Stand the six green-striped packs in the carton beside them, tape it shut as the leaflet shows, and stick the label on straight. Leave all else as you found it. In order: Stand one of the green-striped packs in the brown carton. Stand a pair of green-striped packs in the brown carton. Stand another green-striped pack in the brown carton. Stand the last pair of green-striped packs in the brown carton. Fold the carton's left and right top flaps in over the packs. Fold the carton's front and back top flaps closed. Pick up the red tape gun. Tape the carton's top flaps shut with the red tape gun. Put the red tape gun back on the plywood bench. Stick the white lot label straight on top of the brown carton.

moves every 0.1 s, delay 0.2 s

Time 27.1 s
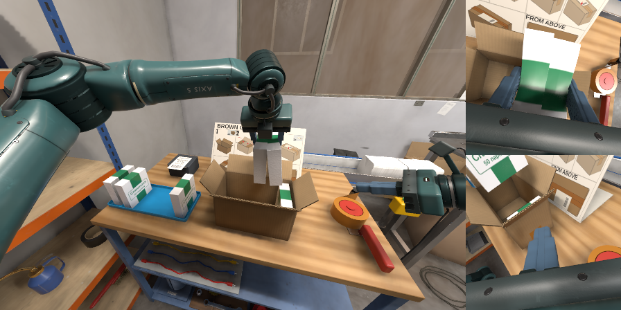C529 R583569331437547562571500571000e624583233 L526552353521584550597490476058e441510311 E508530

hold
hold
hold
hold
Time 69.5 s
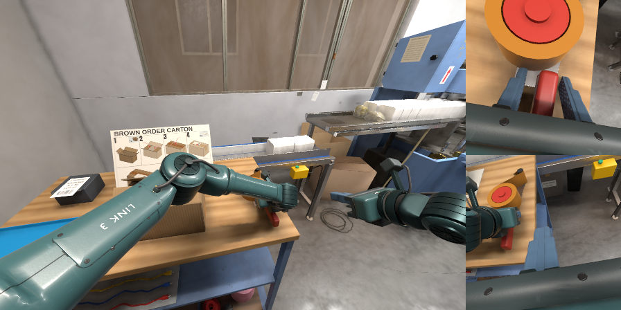C529 R574582335477557579596500528000e632565234 L532623368487576563598500519045e474549313 E508530

hold
hold
hold
hold
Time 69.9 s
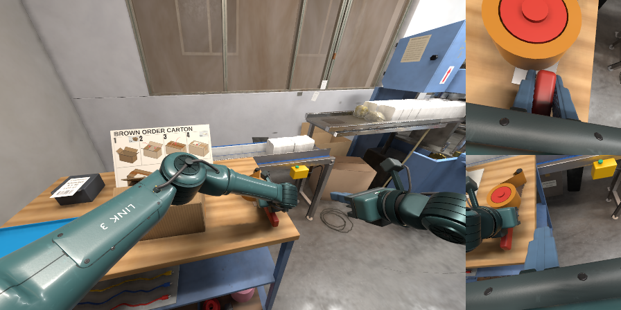C529 R574582335477557579596500528000e632565234 L532623368487576563598500519022e474549313 E508530

hold
L499483500499503503500
L499466499498508508500
L499451500498515515500
L499449498498521521500
L498449499497523523500
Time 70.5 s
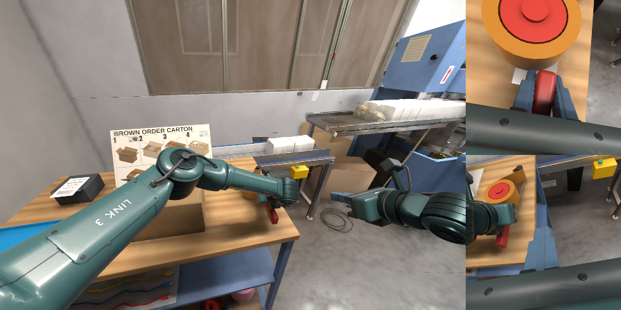C529 R574582335477557579596500528000e632565233 L531617367487577562599505514022e472544313 E508530

L498452498497523524500
L498455498497524524500
L498458498497524524500
L497460498497524524500
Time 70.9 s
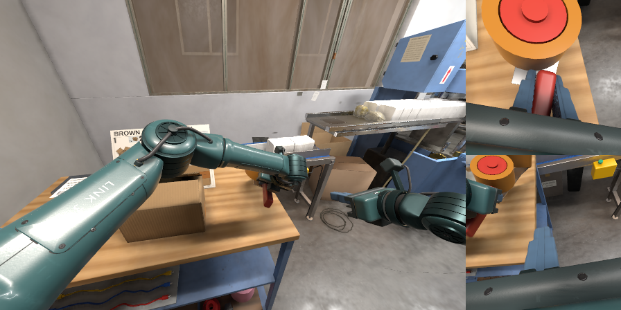C529 R574582335477557579596500528000e632565233 L530597367483576563592536482022e471530313 E508530

L498461498498524524500
L498462498498524524500
L498463498497523524500
L497464498497523524500
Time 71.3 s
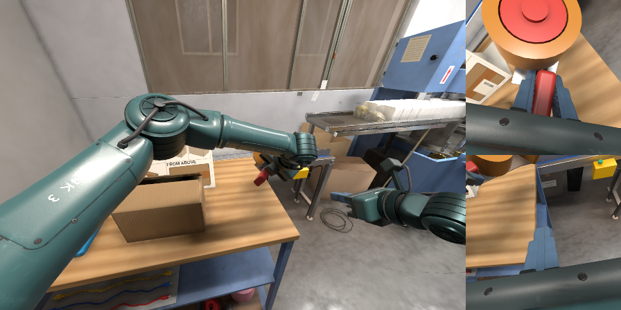C529 R574582335477557579596500528000e632565233 L529581366480573565562561450022e470520310 E508530

L498464498497524523500
L498465498498524523500
L498465497498524523500
L498466497497524524500
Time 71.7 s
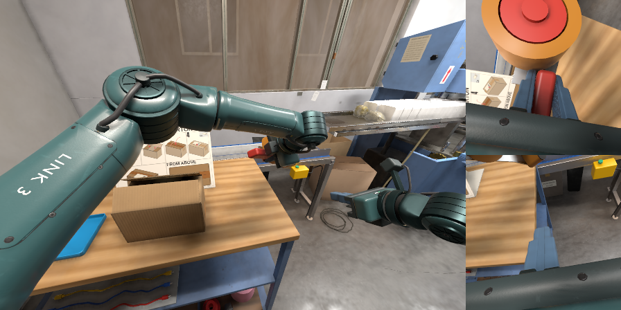C529 R574582335477557579596500528000e632565233 L528566365479570568517571432022e469511307 E508530

L498466498497524524500
L498467498497523523500
L498467497497523523500
L498467497497524523500
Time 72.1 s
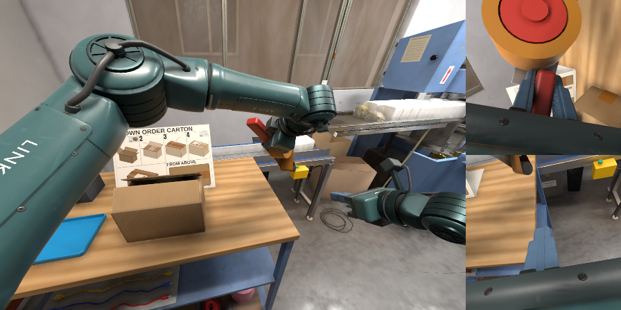C529 R574582335477557579596500528000e632565233 L528552364480567572468565431022e467504304 E508530

L498468497497524523500
L497469497497524523500
L498469497497524523500
L498469497497524523500
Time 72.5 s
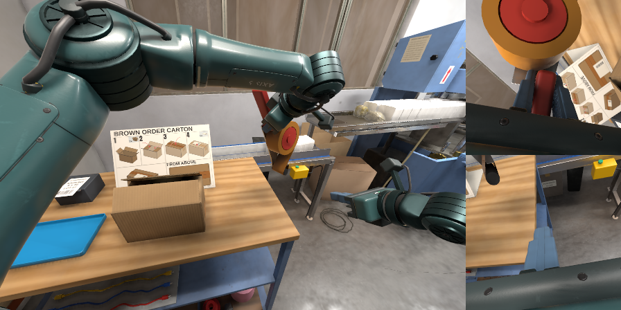C529 R574582335477557579596500528000e632565234 L527539363483565574427543446022e464498300 E508530

L498469497497524523500
L498469497497524523500
L498471497497522522500
L499482498498514514500
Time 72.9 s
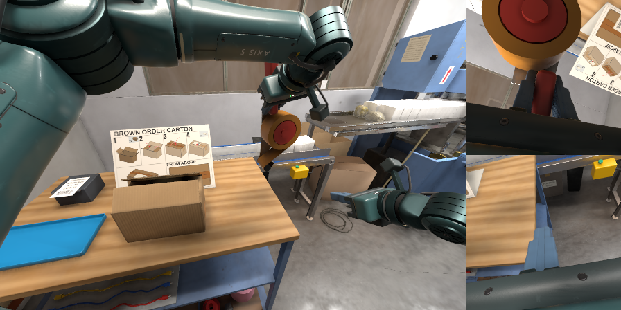C529 R574582335477557579596500528000e632565234 L526526362487564576404510475022e461493297 E508530

L500493499
hold
hold
B500501502
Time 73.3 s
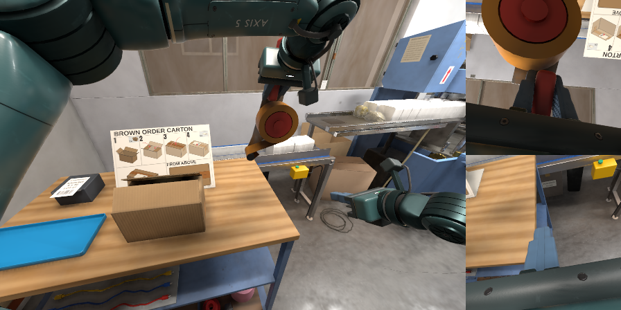C529 R574582335477557579596500528000e632565234 L525519361490564576401489496022e459491296 E508530

B499505512
B498511528
B496516543
B496518548
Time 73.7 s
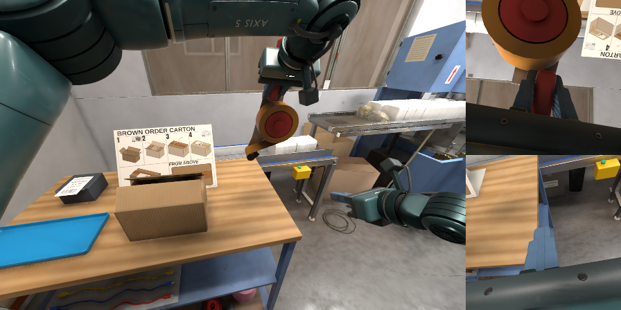C529 R574582335477557579596500528000e632565232 L525519361490564576401489496022e460490296 E508530

B496516541
B498509523
hold
hold
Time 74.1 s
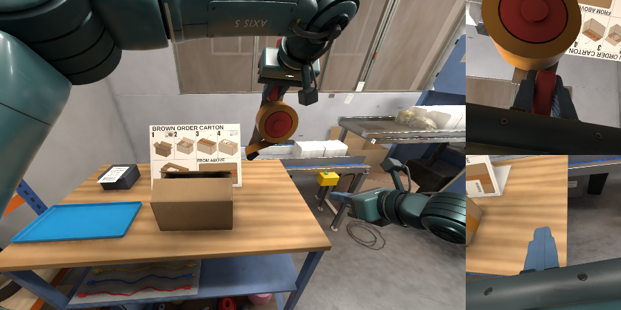C529 R575582335477557579596500528000e633565232 L525519361490564576401490496022e461490296 E508530

hold
hold
hold
hold
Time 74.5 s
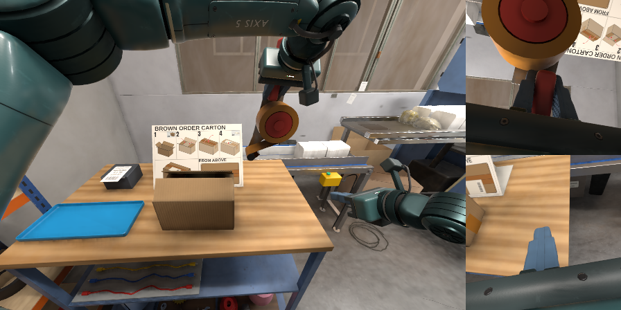C529 R574582335477557579596500528000e632565234 L525519361490564576401489496022e459490295 E508530

R477497501500498500540
R453493502500496500540
R440491502500495500540
R442491502500496500540
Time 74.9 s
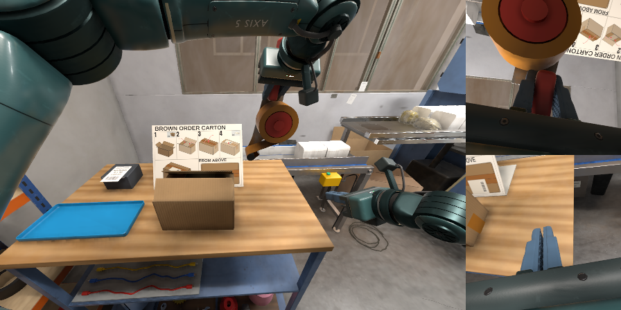C529 R568581336475557578595500530008e631567236 L525519361490564576401489496022e459490296 E508530

R442491502501496500540
R442491502501495500540
R442492502500495500540e459514548
R443492502500495500532e456510545
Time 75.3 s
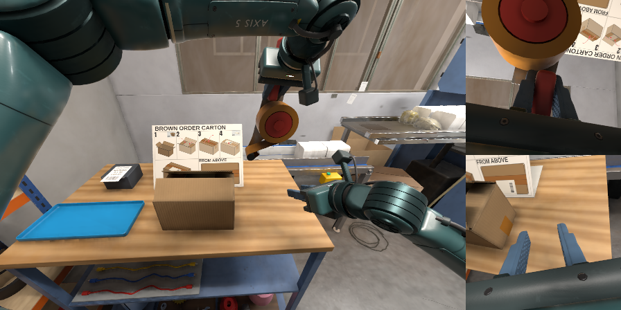C529 R544578337471557577593500536044e619579257 L525519361490564576401489496022e459490296 E508530

R443492502500495500500e455505542
R443492502500496500500e454501538
R442493502500496500500e453498534
R442494502500496500500e452496530
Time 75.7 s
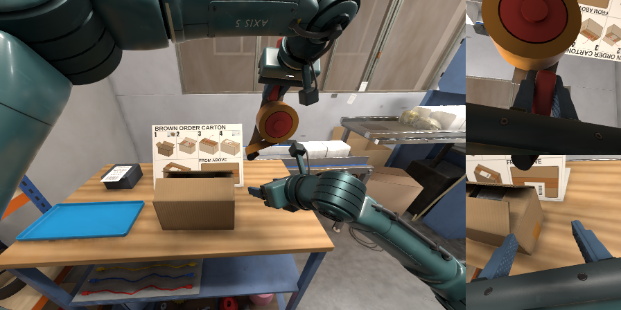C529 R519575338465557574591500542079e601583276 L525519361490564576401489496022e459490296 E508530

R443495502500497500500e452494526
R443495503500497501500e451494521
R443496503501497500500e452493517
R442497504501496499500e453490514
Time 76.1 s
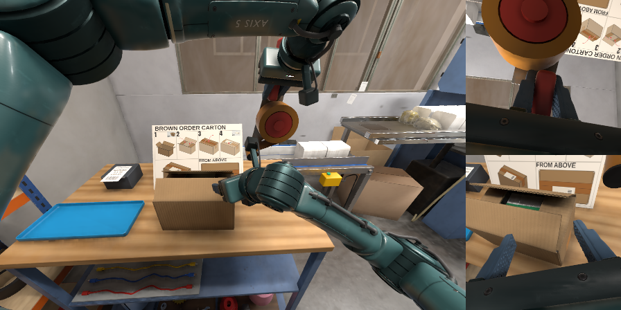C529 R495573339462558572589500547080e581582289 L525519361490564576401489496022e459491295 E508530

R443497507503494496500e456485512
R446497511504491493500e460481510
R453497513506488490500e468481508
R461498514507487489500
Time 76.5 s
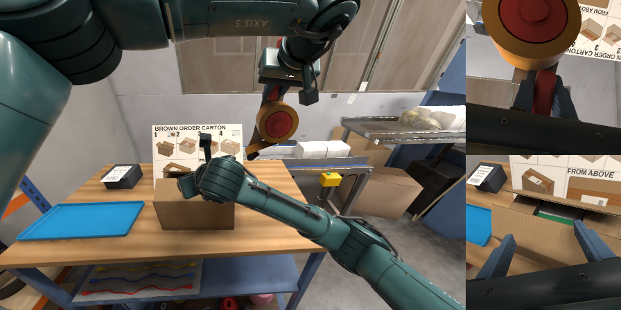C529 R471571342459558571585495553080e561577296 L525519361490564576401489496022e459491295 E508530

R467498515507486488500e481475507
R470500515507486488500e486466509
R476506515505488489500e490469507
R483513516503491490500e492475504
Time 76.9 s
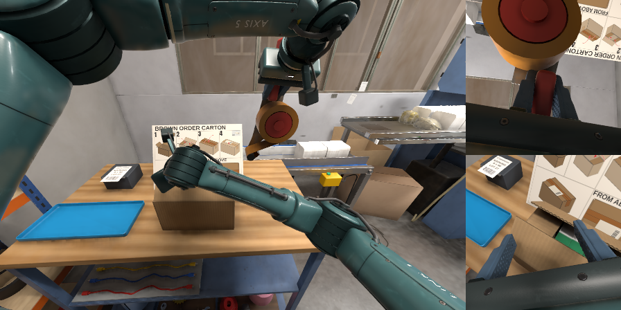C529 R454571348456559568571476566080e548568299 L525519361490564576401489496022e459491296 E508530

R491518516501494493500e496484502
R498521515e501489502
R502522512498500501500
R503521509497503503500
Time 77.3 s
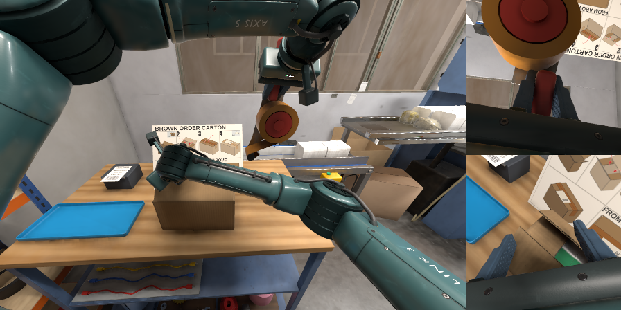C529 R448576354456561566560465572080e544556301 L525519361490564576401489496022e459490296 E508530

R504521505495507506500
R504519501493509509500 L500503500
R504518499491511512500 L504519498500501503500
R504518498490512512500 L507538496500502506500
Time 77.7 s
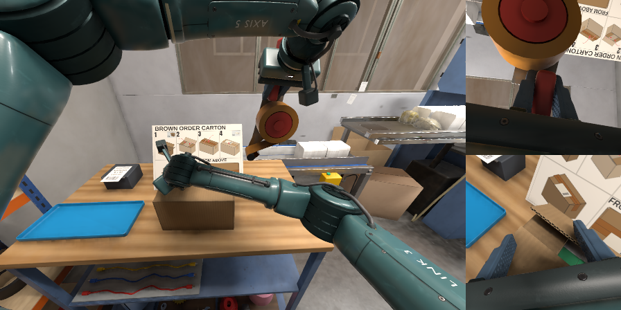C529 R449583357456561566567473570079e544559301 L525519361490564576401489496022e459491296 E508530

R506518499490512512500 L510549495500502508500
R507518499491512511500 L510550496500502508500
R504514499494508507500 L510549496499502509500
L508549497499502509500
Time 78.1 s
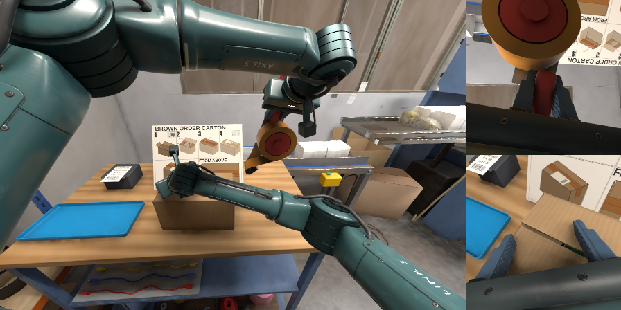C529 R450588356454560566580495560080e545566299 L528535360486563577402481498022e462494298 E508530

L507550499499501509500
L505547500500500508500
R503510501 L503529500500500505500
hold
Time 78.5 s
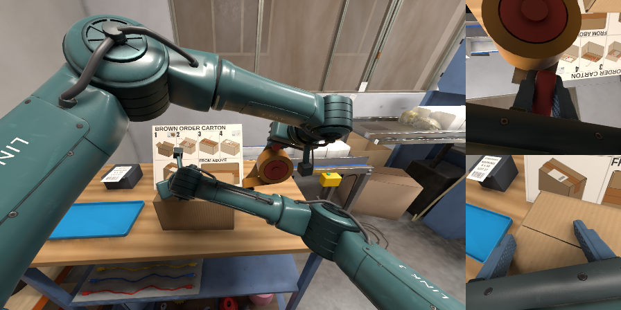C529 R450589356454559566583500556080e546569299 L532556359480561576405468500022e470502301 E508530

hold
hold
L500499501
hold
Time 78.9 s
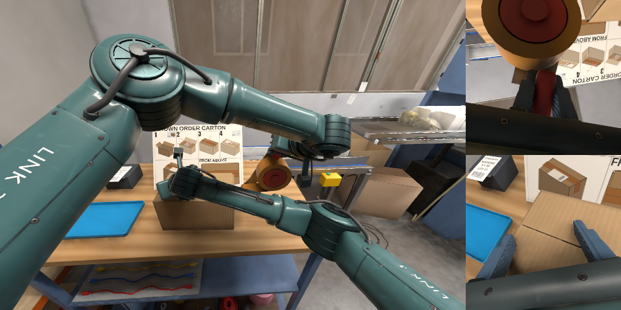C529 R450589356454559566583500557080e546569299 L532561359478560577406465500022e474505302 E508530

L498505501
L494515501
L489518501500500501500
L487510501
L487502500
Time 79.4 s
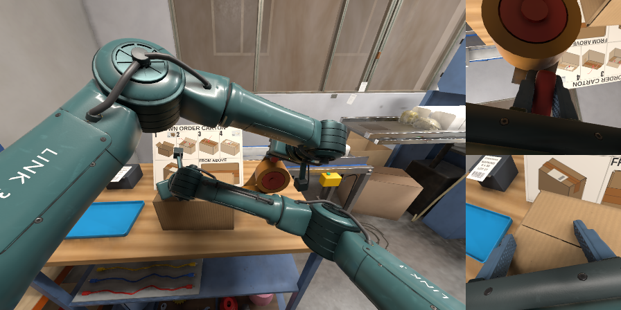C529 R450589356454559566583500557080e546569299 L531565359478560577406465500022e473506303 E508530

L488499500
L491495500
L495488501
L497483501
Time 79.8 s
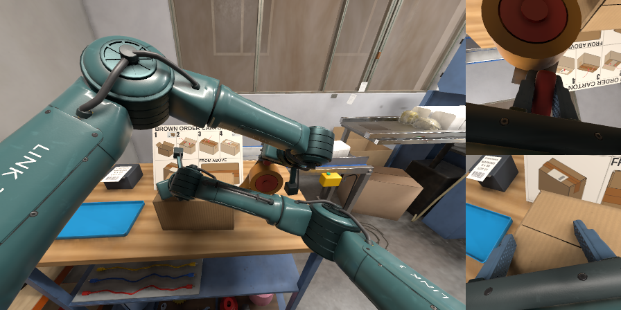C529 R450589356454559566582500557080e546569299 L526566359478560577406466500022e469505304 E508530

L498482501
L498481501
L498481501
L496480501500500499500
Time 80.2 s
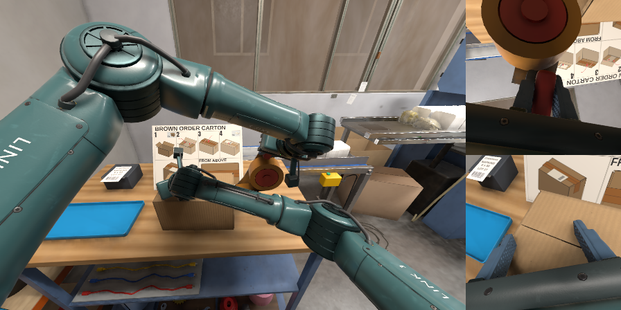C529 R450589356454559566583500557080e546569299 L525560359479561577406466500022e467503303 E508530

L493480500500500496500
L491479500500500494500
L492479500500500493500
L490483501500500493500
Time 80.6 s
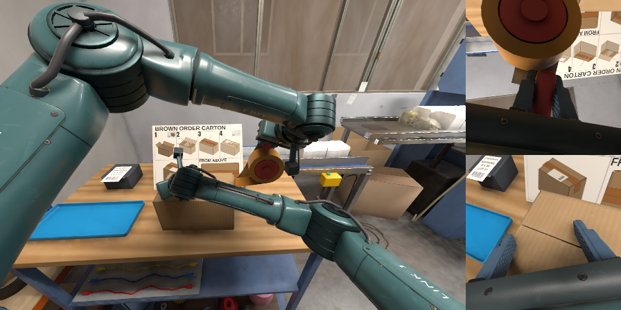C529 R450589356454559566583500557080e546569299 L524552359481562576405470500022e464499302 E508530

L487490501500500493500
L484495501500500493500
L483496501500500493500
L485499501500499495500e480496498
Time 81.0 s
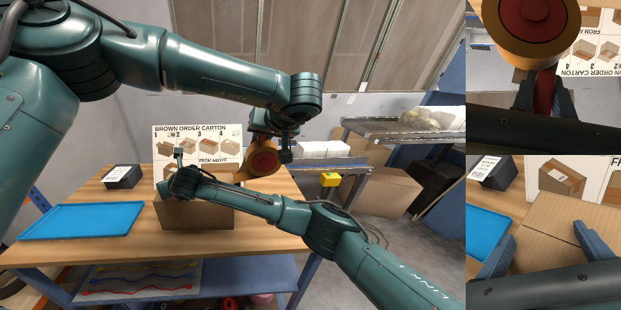C529 R450589356454559566582500557080e546569299 L519546359487563576402480500022e455496302 E508530

L489503501500499497500e487497498
L495507501
L501510501500500502500
L497510500
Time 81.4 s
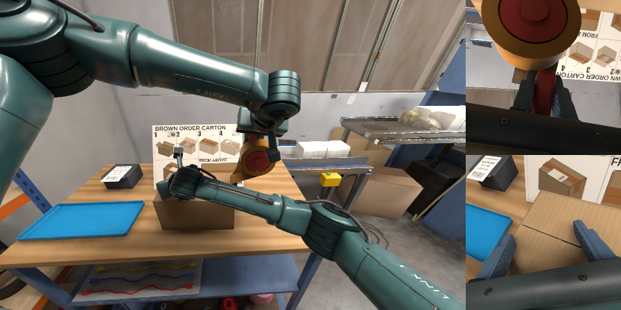C529 R450589356454559566583500557080e546569299 L514546359491564577401486500022e447494301 E508530

L484507500500500499500
L471505502499500495500
L467505502499500494500
L469505502499500493500
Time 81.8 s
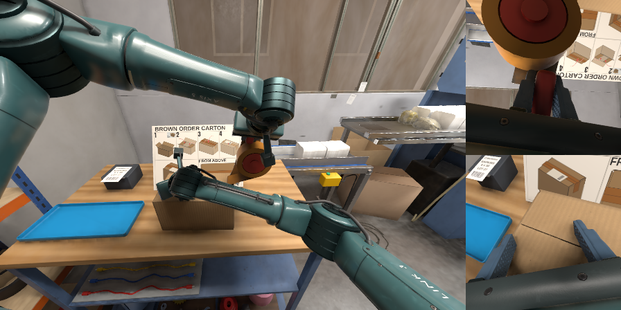C529 R450589356454559566583500556080e546569299 L510548359490563577401485500022e445495302 E508530

L470505502499500493500
R502505497499501499460 L469505502498499493500
R502495488503501502460 L468505502498499494500
R506491474506502504460 L475506501499500495500
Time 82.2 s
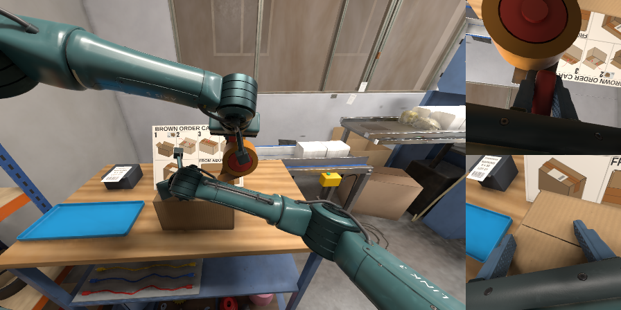C529 R450589355454559566583500556079e546569299 L498546359496563577400494500022e430495300 E508530

R512491459507502505465 L487506500
R519501451507503505500
R524510452506504505500
R532513463504504503462 L493507501499499498500
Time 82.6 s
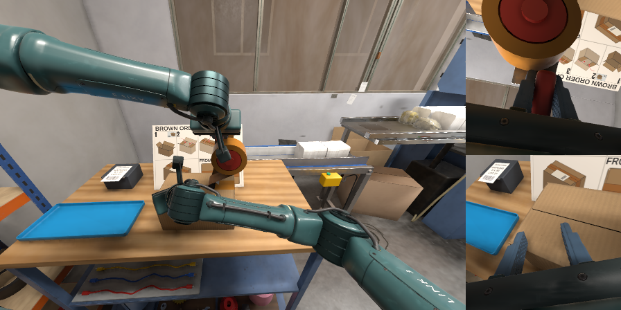C529 R454586342453551572584500554043e551572298 L490546359499563577400499500022e419496298 E508530

R544510480502504501500 L482507501499500494500e478506494
R551503497498503499500 L473507501499500492500
R550493509494502497500e543493496 L469507501498500492500
R538488524492501495500 L469508501498499493500
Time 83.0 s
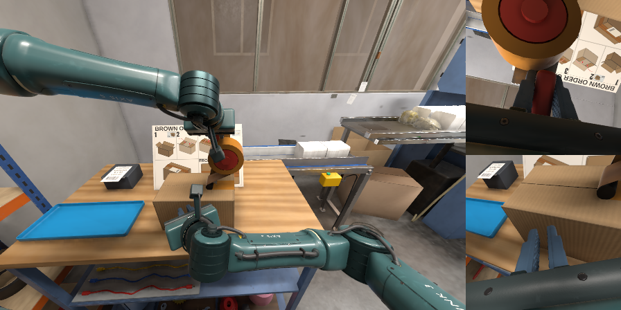C529 R469590329456545578587500550008e563580294 L486546359502563577400503501022e415497296 E508530

R520490539492501494500 L469508501499499493500
R506500539494500496500 L469508501499500493500
R500512523496500498500 L469508501498500493500
R501516508 L469509500498500493500
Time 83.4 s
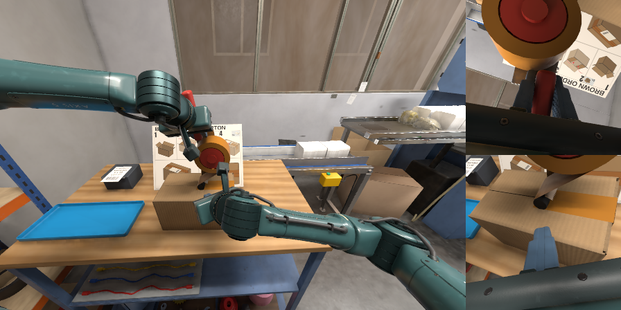C529 R481586340460555573588500548000e576575295 L474545359509562578401515500022e400503291 E508530

L469510500499500492500
R500508500 L467512501499500492500
L465514502498499491500
L465516502498500491500e474530474
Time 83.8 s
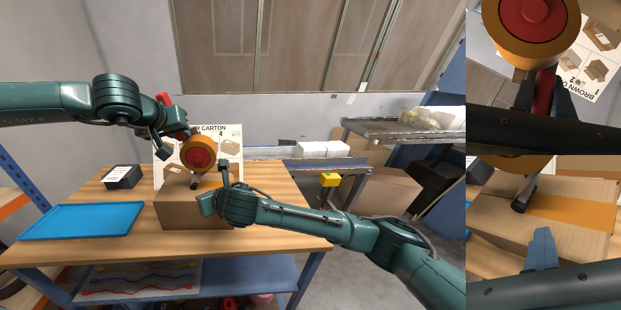C529 R482589344460556572587500549000e576574295 L462545359518561577404528501022e386512283 E508530

L465518502498500492500e477530473
L465518501498500493500e481530474
L466518501498500493500
L466517501498500494500
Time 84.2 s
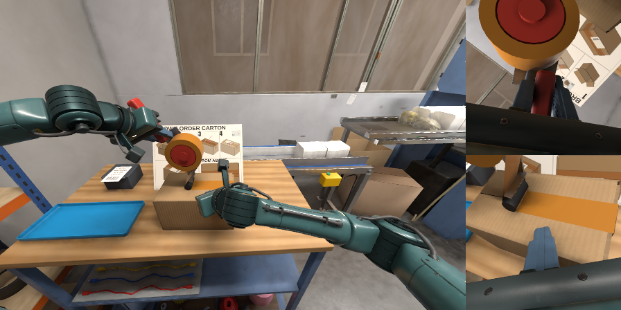C529 R481588344460556572587500549000e576574295 L449547359529556578411545501023e375525272 E508530

L465517502498500494500
L465516502498500494500
L465515502498500493500
L466514501498500493500
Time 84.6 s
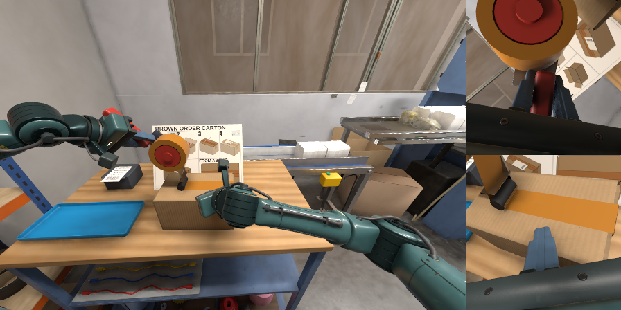C529 R481588344460556572587500549000e576574295 L435550359539550578420560501023e369539260 E508530

L466513501498499493500
L467512501498499493500
L467511501499500492500
L469510501499500493500e501515490
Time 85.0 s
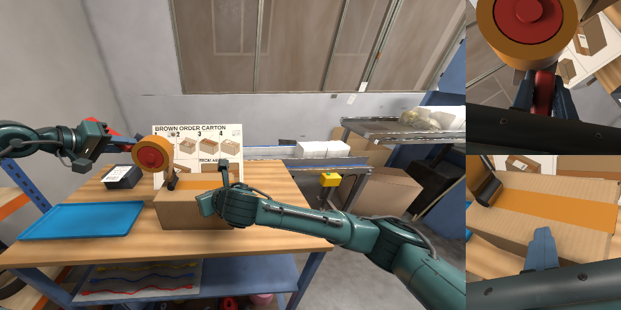C529 R481588344460556572587500549000e576574295 L422554359545545577430571501023e367548251 E508530

L475508501499500495500
L480507501500500497500
L481508501500499497500
L484510502499499498500
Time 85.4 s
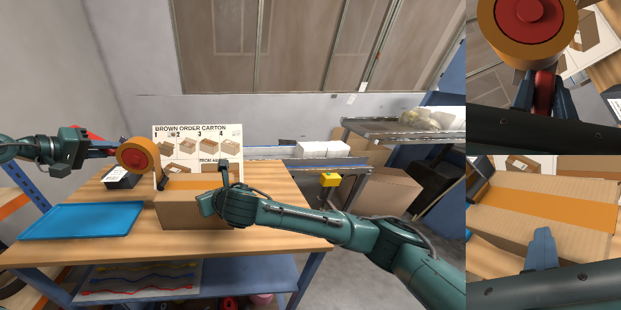C529 R481588344460556572587500549000e576574295 L411557359551540576438579500023e367554246 E508530

L492514502499500500500
L498510501
L500505500
L500500500500500498500
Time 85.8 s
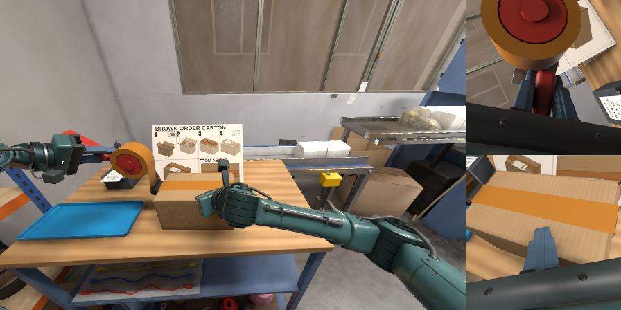C529 R481588344460556572587500549000e576574295 L405562359551539576439580500022e367556244 E508530

hold
hold
L506499501
L511501501
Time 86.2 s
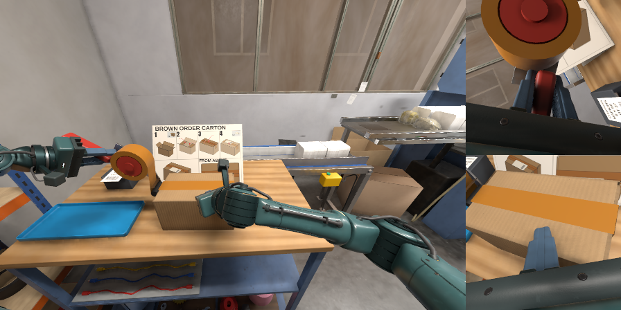C529 R481588344460556572587500549000e576574295 L405563359552539576440580500022e368557244 E508530

L509507500
L506512499
L505516499
L504516500
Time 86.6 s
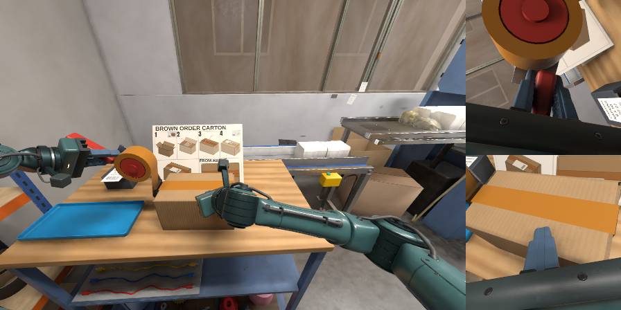C529 R481588344460556572587500549000e576574295 L407564359550540577438578500022e368556244 E508530

L504516500e501507498
L505514500
L512504500500501502500
L520493499500501509500
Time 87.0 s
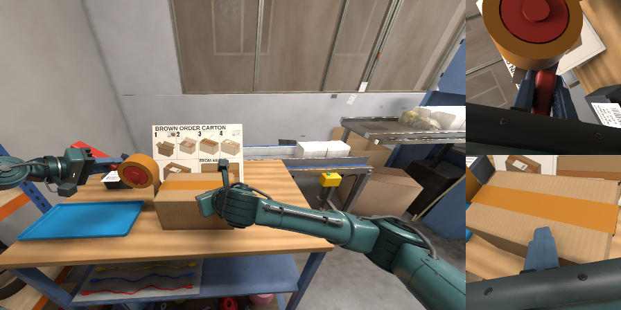C529 R481588344460556572587500549000e576574295 L407571359550540577438578500022e368557243 E508530

L524486499500501513500
L524486499500501513500
L523486500499501512500
L521487500499501511500
